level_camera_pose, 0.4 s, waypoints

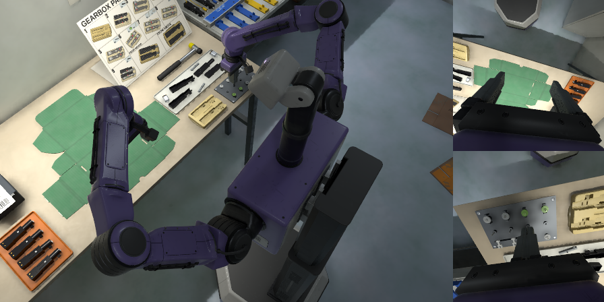R 23 1215 1037, 0 100 0, -66 0 -75, 1. L -262 950 560, 0 100 0, -57 0 -82, 94. Base. Camera 1260, 0 86 50, 100 0 0
R506804509500600500434500425001 L435738390500600500443500418094 B500500500

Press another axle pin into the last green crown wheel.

R511800504500600500434500425000
